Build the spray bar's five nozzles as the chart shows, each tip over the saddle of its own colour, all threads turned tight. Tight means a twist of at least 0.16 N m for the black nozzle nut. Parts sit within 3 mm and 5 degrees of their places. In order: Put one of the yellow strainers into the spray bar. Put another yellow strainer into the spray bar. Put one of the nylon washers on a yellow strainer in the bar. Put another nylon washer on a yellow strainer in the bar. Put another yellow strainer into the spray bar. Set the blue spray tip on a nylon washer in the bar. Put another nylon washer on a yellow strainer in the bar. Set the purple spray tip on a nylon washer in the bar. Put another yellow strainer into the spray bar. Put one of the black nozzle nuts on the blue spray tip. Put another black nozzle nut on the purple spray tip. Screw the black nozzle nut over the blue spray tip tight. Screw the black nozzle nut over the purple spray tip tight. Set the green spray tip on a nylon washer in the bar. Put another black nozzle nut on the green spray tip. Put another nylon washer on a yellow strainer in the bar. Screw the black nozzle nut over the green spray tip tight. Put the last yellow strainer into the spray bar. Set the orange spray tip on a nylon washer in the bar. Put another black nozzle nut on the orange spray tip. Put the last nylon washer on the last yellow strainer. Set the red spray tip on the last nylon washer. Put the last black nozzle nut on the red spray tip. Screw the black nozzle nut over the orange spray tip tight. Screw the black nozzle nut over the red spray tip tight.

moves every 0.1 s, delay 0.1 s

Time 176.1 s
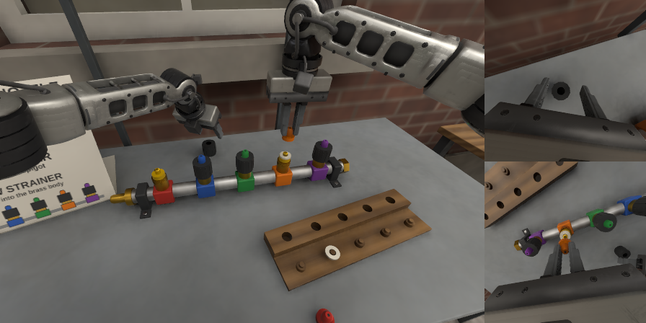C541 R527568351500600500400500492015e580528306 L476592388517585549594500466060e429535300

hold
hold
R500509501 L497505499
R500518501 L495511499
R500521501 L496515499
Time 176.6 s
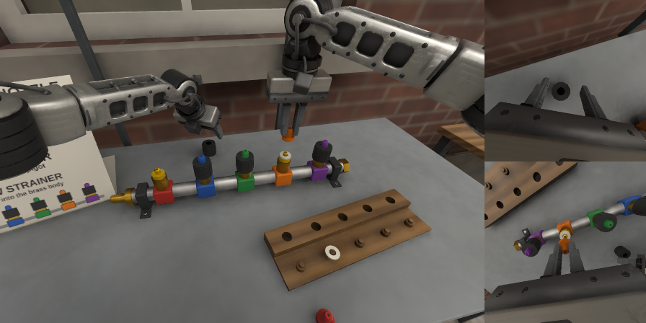C541 R526569352500600500400500492015e580529306 L475593388517585549594500466060e429535300

R500518500 L498515500
R500514500 L499515500
R500510500 L500515500
R500507500 L501515500
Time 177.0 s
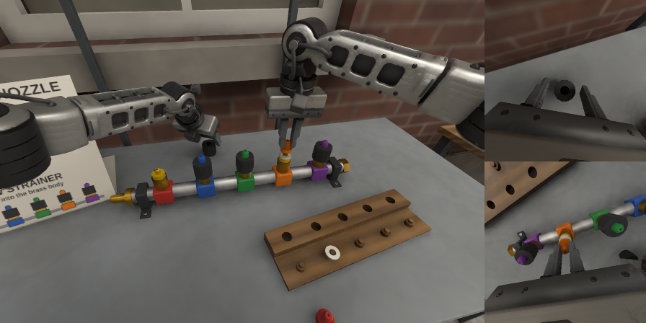C541 R527578352500600500400500492015e581533306 L474600388517585549594500466060e429540299

R500506500 L501515500
R500505500 L500510500
L500507499
R500501500
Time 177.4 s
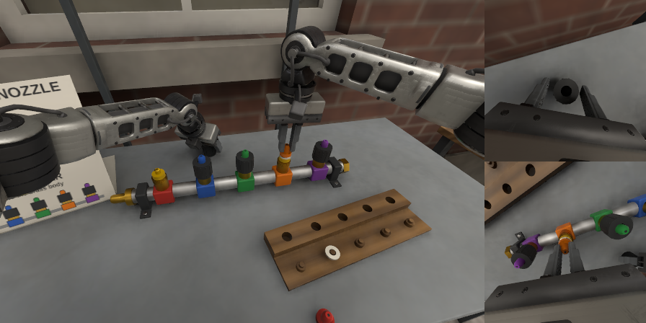C541 R527580352500600500400500492015e581534306 L474606388517585549594500466060e430542299

L500501500
R500500500
hold
R500500500500500500527 L500500500500500500476
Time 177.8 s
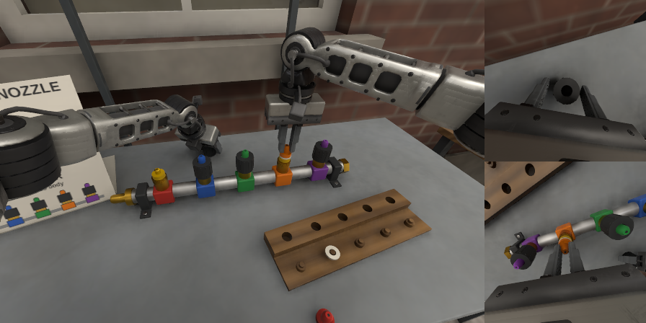C541 R527580352500600500400500492015e581534306 L474606387517585549594500466060e430542299

hold
hold
hold
R500499500 L501499500
R500492500 L503493499500499499494
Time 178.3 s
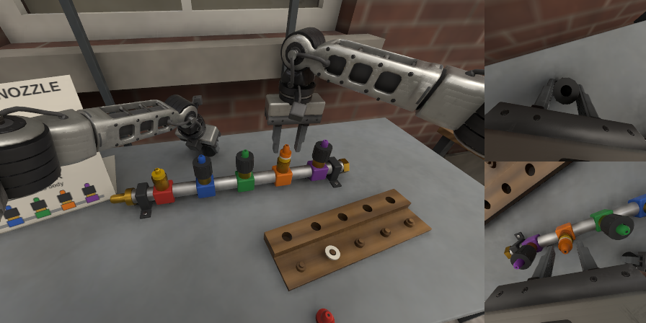C541 R527580352500600500400500492042e581534306 L474606387517585549594500466040e430542299

R501484499 L507485498500500499500
R511479493 L517479495500505500500
R524479487500502500500 L529476491500511500500
R536483482500504500500 L537473487500516500500
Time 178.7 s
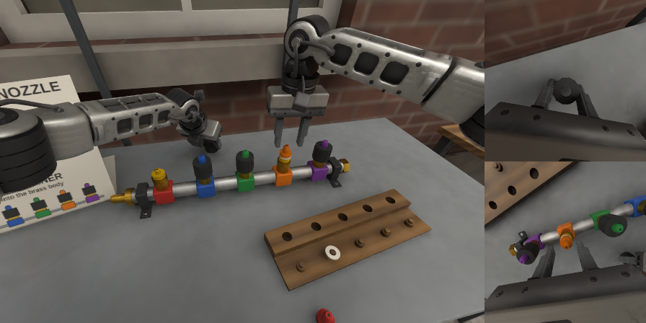C541 R528574350500600500400500492042e583532305 L478601386519585549593500464040e430539300

R542488478500506500500 L538473483500518500500
R545492476500507500500 L537473480500520500500
R546495475499508500500e540497470 L536474478500521500500
R546497475499508500500 L534474475500522500500
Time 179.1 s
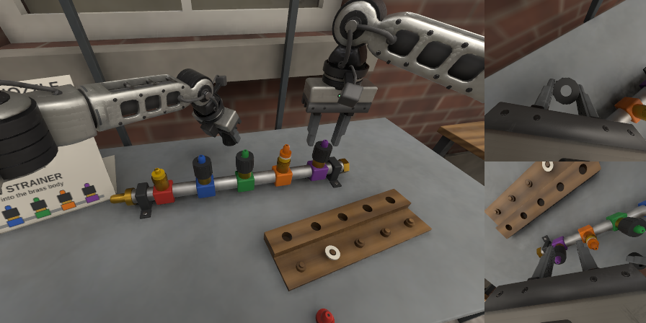C541 R548568340500600501400500502042e604530293 L496588378532585541578500438040e432534300

R546497476500509500500 L532475472500522500500
R546498476500509500500 L529475470500521500500
R545498475499509500500 L527475467499520500500
R545499475499508500500 L525476465499518500500
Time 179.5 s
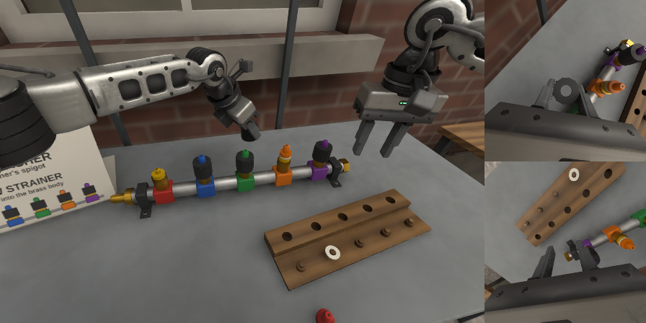C541 R568567330499600501401499515042e618531277 L509577366544585529555500416040e433530300

R546500476499508499500 L522478464500515500500
R546501476500508499500 L517484469500509500500
R546501476500507500500 L511489476
R546502476500506500500 L507494485
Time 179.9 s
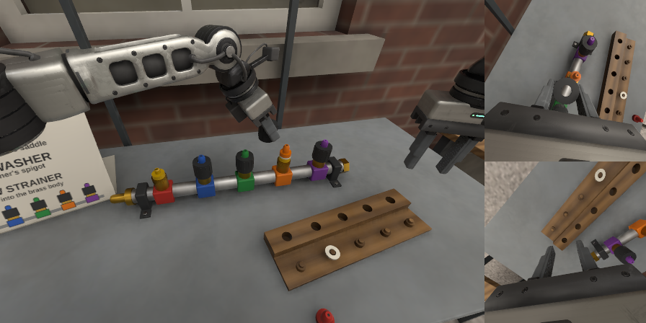C541 R588567319500600501404500527042e627532258 L518568352548585521539501408040e432526300

R544502476499506500500 L504498492e499494499
R537503480 L501500497
R528503485
R518503491
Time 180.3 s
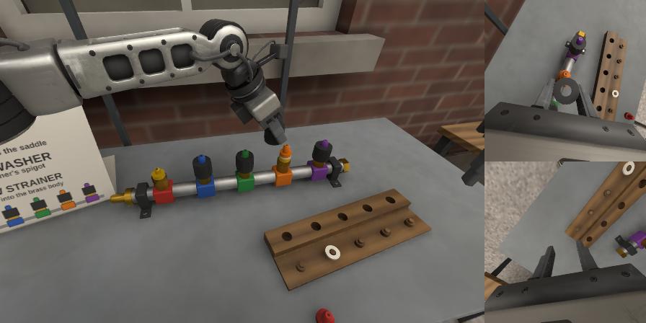C541 R604568311499600500406499533042e630533246 L519567349548585521539500408040e432524300

R510503495 L500501500
R505503498
hold
hold
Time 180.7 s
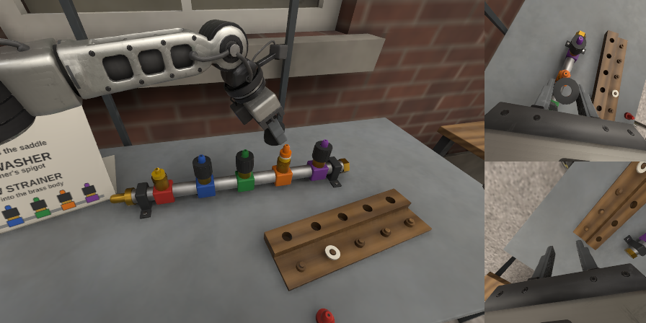C541 R609569308500600500406500533042e630533241 L519567349548585520539500408040e431524299

hold
L508501503
L516501506
L519501508
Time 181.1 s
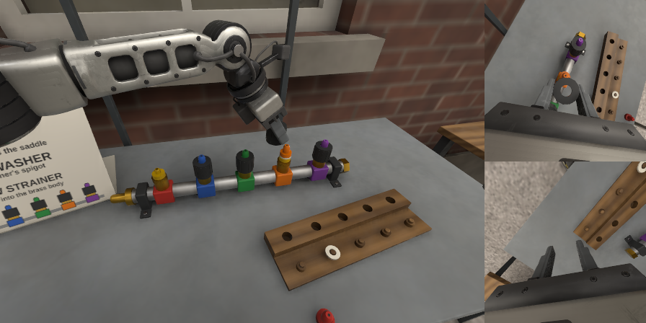C541 R610569308500600500406500533042e630533241 L522568349548585520539500408040e433524300

L517502508
R500500500 L510508505
L504515501
L502519501
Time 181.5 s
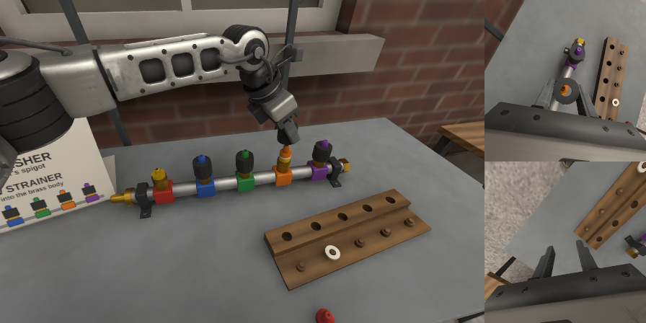C541 R610569308500600500406500533042e630533241 L527570352548585520539500408040e441526301

L503520501
L502519501
L501517500
L500515500
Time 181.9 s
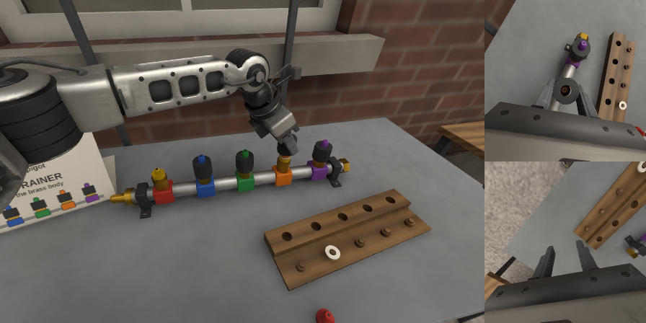C541 R610569308500600500406500533042e630533241 L528579352548585520539500408040e442530301

L500513499500502500500
L500510499500512500500
L500507499500522500500
L501505498500526500500
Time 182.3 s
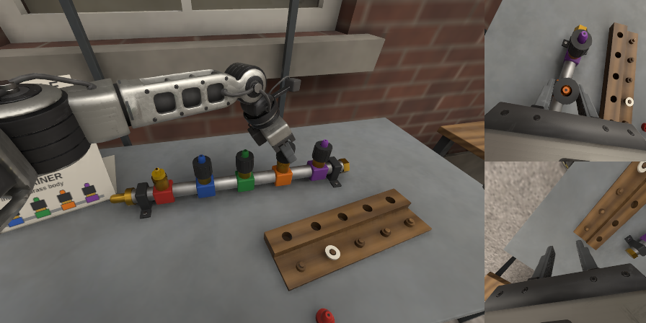C541 R610569308500600500406500533042e630533241 L528584352551585512523500403040e443536301

L501504498500526500500
L500503499500526500500
L500503499500525500500
L500502498501516500500
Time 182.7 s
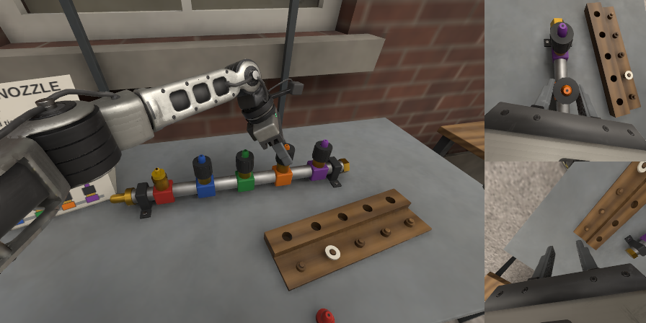C541 R610569308500600500406500533042e630533241 L528585351552585494489499401040e450539301

hold
hold
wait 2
L500500500500500500500
hold
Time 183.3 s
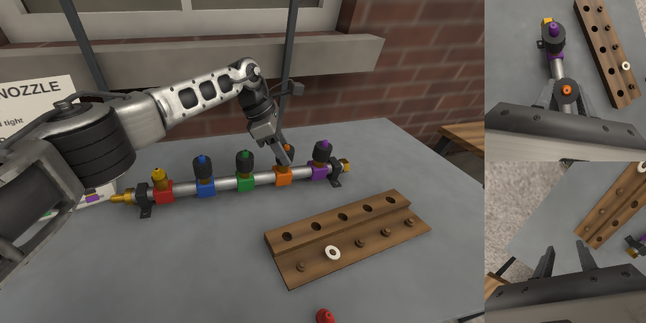C541 R610569308500600500406500533042e630533241 L528585351551585489480500402040e455539300

hold
hold
L500500500500500500513
hold
hold
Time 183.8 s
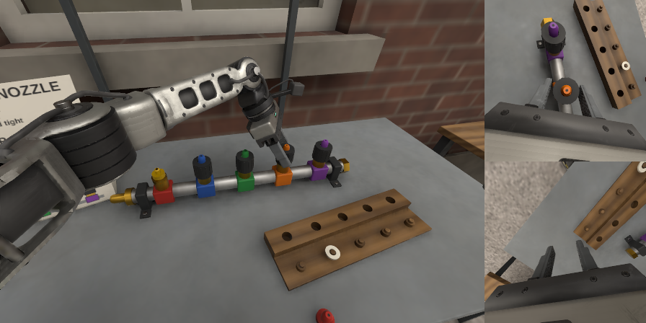C541 R610569308500600500406500533042e630533241 L528585351551585489480500402053e455539301

hold
L500497500
L500490500
L500480500
L501468499
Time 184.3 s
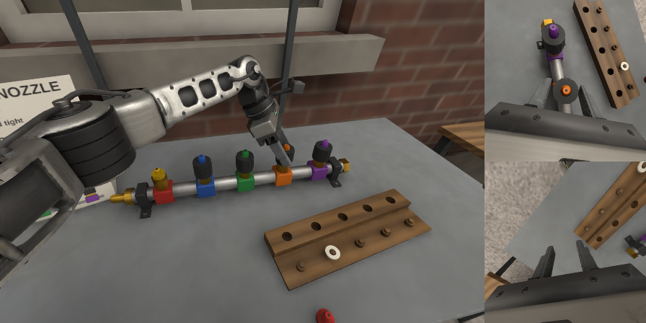C541 R610569308500600500406500533042e630533241 L528584351551585489480500402053e455538301

L503466492501503501500
L508478475501510504500
L512493461502515506500
L514503456503520507500
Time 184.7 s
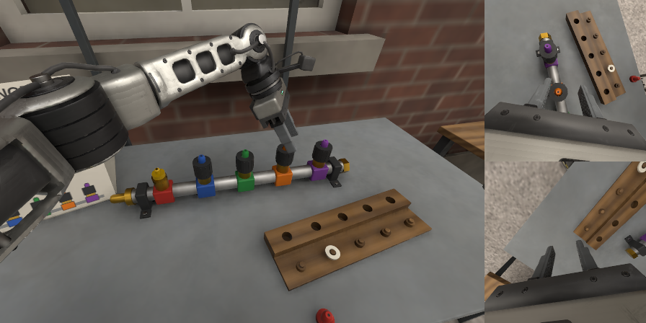C541 R610569308500600500406500533042e630533241 L530572346548586487474500404053e455531301

L513509456504523509500
L514513456505525509500
L514515457505526508500
L513517459506526508500
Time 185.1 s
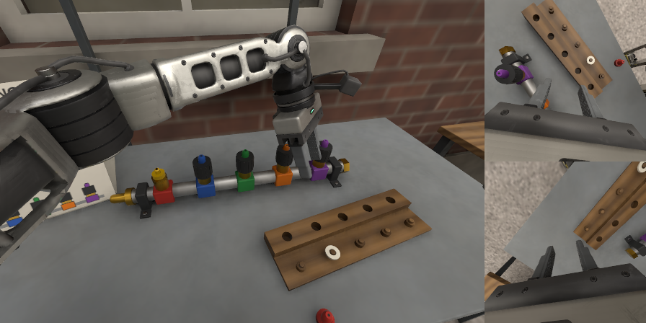C541 R610569308500600500406500533042e630533241 L536575327532593479444501417053e458530300

L512519460507524507500
L513520461507522506500
L512521465506518504500
L510521472503511502500
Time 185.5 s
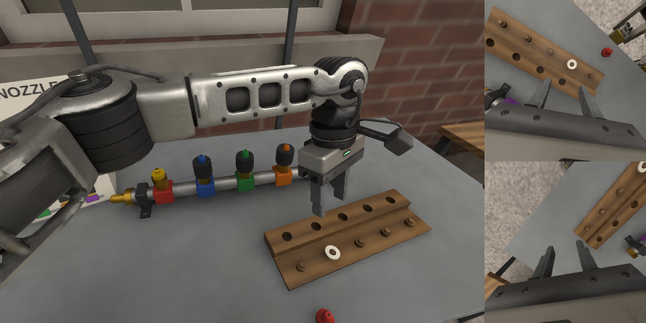C541 R610569308500600500406500533042e630533241 L542583310514597480418500443053e465531299

L507519481501505501500
L504514490
L502508496
L500504499
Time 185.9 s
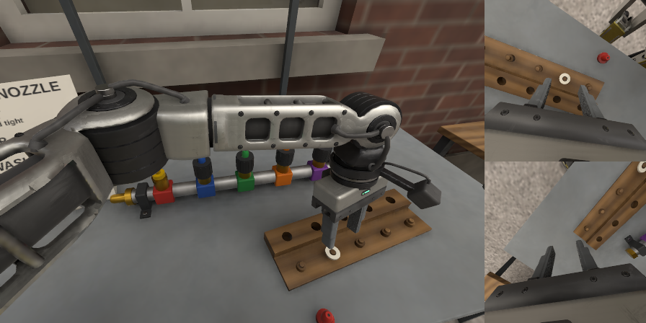C541 R610569308500600500406500533042e630533241 L545591301510598482412500452053e469534297

L500502500
hold
L500500500
hold
hold
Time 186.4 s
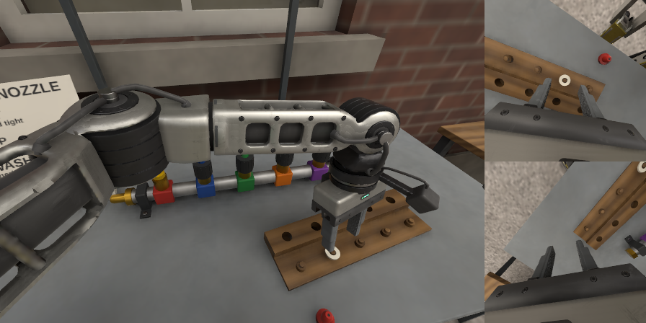C541 R610569308500600500406500533042e630533241 L545592300510598482412500452053e469534297

L500507500500500500492
L500515500
L500518500
L500517500
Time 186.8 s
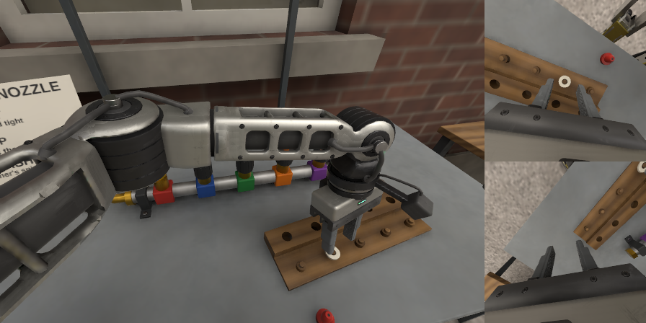C541 R610569308500600500406500533042e630533241 L545597300510598482412500452045e469537297

L500517499
L500517500
L500512500
L500507500
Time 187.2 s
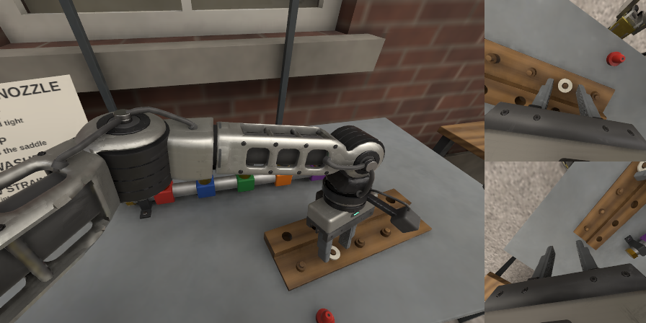C541 R610569308500600500406500533042e630533241 L545603300510598482412500452045e469540297

L500503500
hold
hold
R500500500500500500503 L500500500500500500478
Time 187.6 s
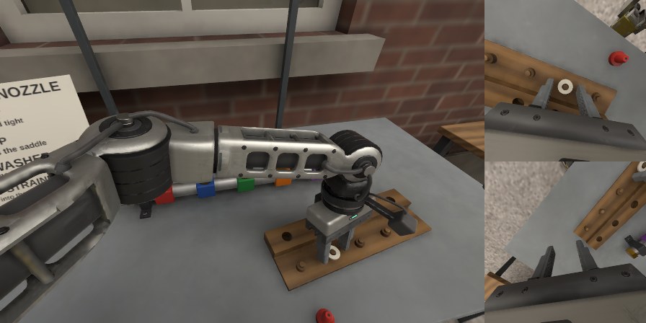C541 R610569308500600500406500533042e630533241 L545604300510598482412500452045e469541297

hold
hold
hold
R496500498 L499496500500500500496
R489500495 L499488500
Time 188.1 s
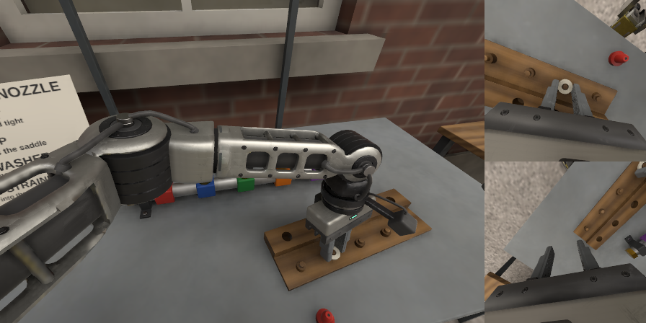C541 R610569308500600500406500533045e630533241 L545604300510598482412500452027e469541297

R481501492499499500500 L491481501500501500500
R474504489498497501500 L477478503500502500500
R470506487497496501500 L464478506500503500500
R469507487496495501500 L456480508500504500500
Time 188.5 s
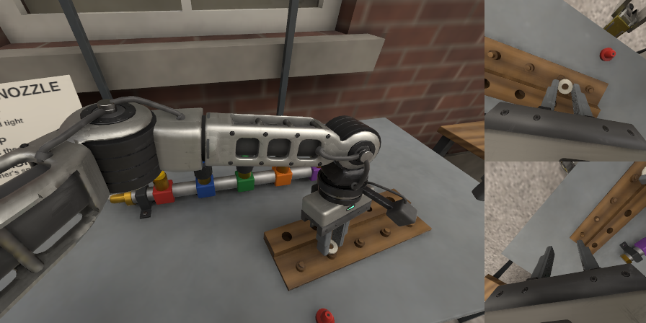C541 R602570305499600498405500531045e630533241 L540597301510598482412500453027e464537299

R470508487495495501500 L453482509500506500500
R470509487494494502500 L453483511500507501500
R470509486494494502500 L453484512499507501500
R470509486495494502500 L453485513499508500500
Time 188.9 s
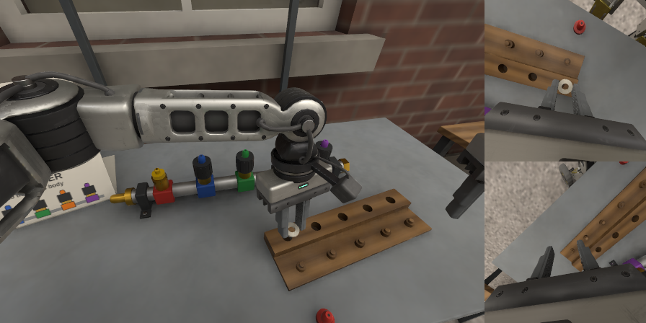C541 R587574298498599490403500523045e630533246 L518588305508598482408501462027e441531301

R470509487495494501500 L453486515500508500500
R470509487494494501500 L453487517500508501500
R470509487494494501500 L454487518500508501500e468491492
R470509486494493501500 L455487520500508501500e471491491
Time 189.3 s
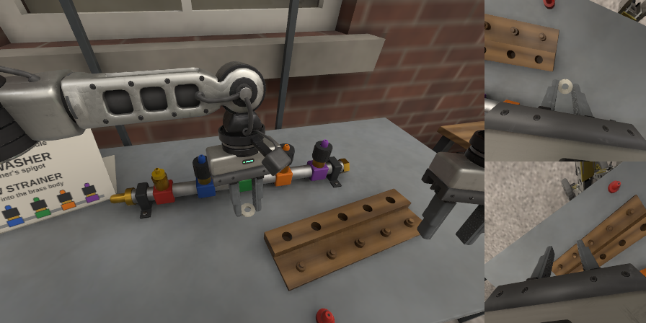C541 R576578293498599483401500515045e628534252 L500583311506598481404501472027e428530299

R471509486494493501500 L455488522500507500500e472494490
R471509487494494501500 L455489523499507500500
R471509487495494501500 L456489524500507501500
R471510487495494501500e486502529 L457489526500507501500
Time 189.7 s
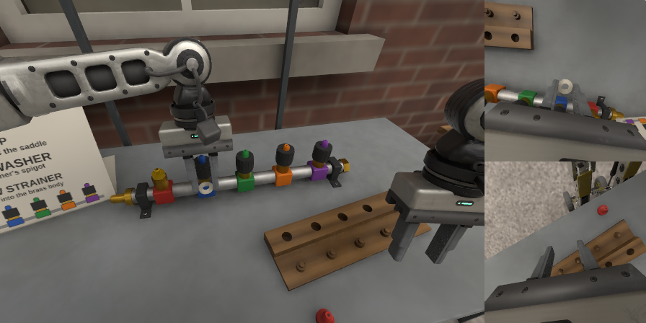C541 R561582286499596473400500504045e624536267 L478577321504598480401501484027e414527294

R471510487495495500500 L458490527500506500500
R471510488495495500500 L459491529500504500500
R471511487495495500500 L464493527
R472511487496496500500 L472496521501501501500
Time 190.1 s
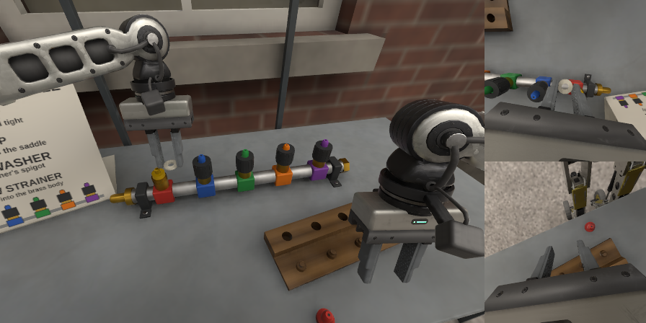C541 R549586280502594466400500496045e616538280 L460572333502598479400501491027e410525292

R473511488497497500500 L481499514
R474511489 L490500509
R479510492 L496501505500500500500
R487508495500500501500
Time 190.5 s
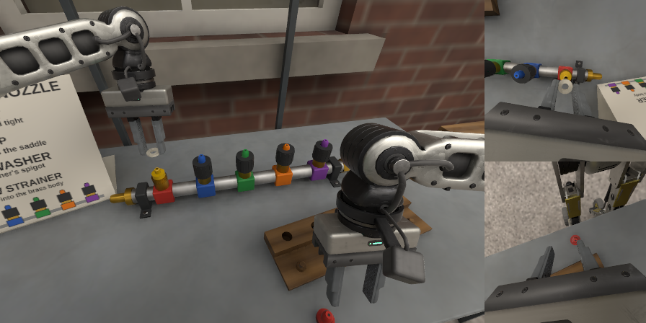C541 R539591276504593463400501492045e608542288 L453572339502598480400500492027e410525292

R493505498 L500501500
R497503499
hold
hold
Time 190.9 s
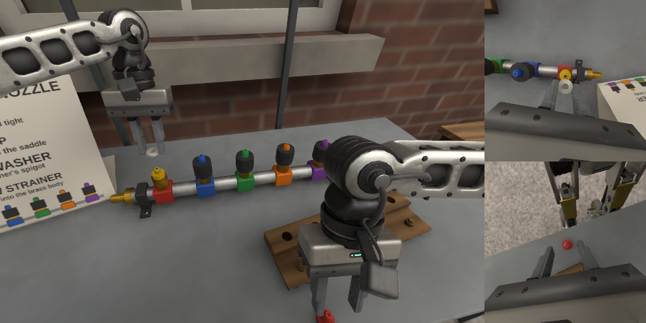C541 R535593274503593463400500492045e605544291 L453572339502598480400500492027e410526292

hold
R500505499 L501507495
R500510498 L501514491
R500512498 L501517492
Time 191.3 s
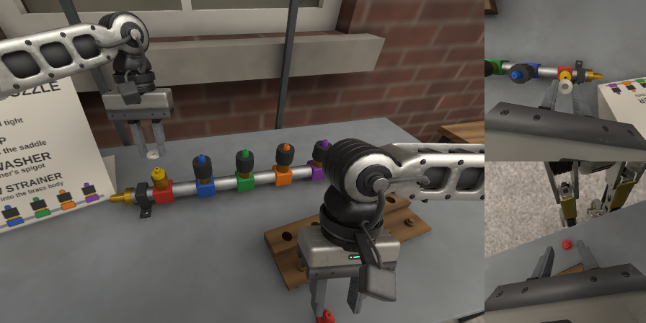C541 R535595274503593463400500492045e605545291 L453575337502598480400500492027e408527291

R500511499 L501516495
R500511499 L501513498
R500512500 L500509500
R500512500 L499507500
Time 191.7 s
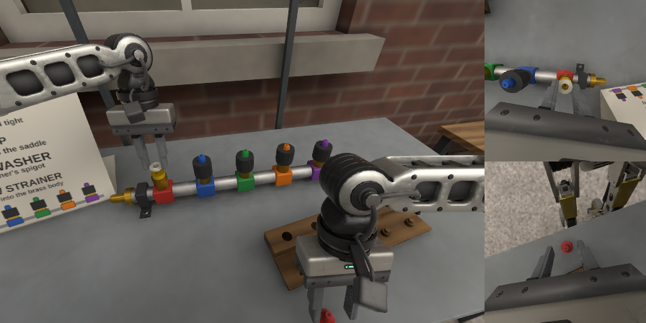C541 R535600274503593463400500492045e605548290 L453581336502598480400500492027e407530291

R500511500 L500507500
R500509500 L500506500
R500506500 L500505500
R500503500
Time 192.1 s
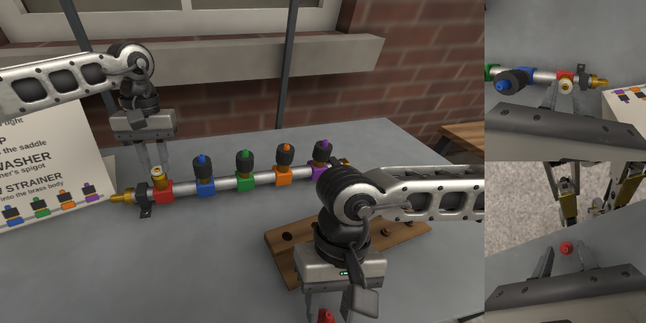C541 R535604273503593463400500492045e605549290 L453583336502598480400500492027e407531291

L500501500
hold
hold
R500500500500500500465 L500500500500500500533
hold
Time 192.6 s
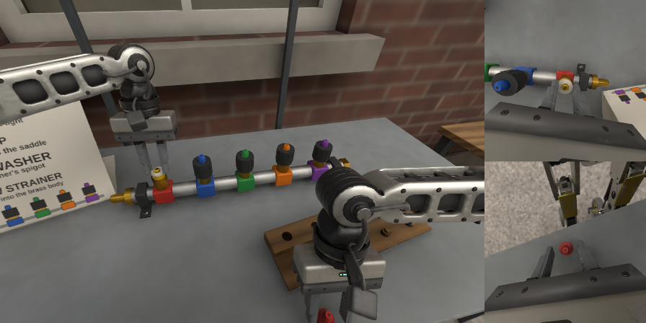C541 R535605273503593463400500492045e605550290 L453584336502598480400500492029e407531291

hold
hold
R500499500 L500498500
R497493502 L500491500
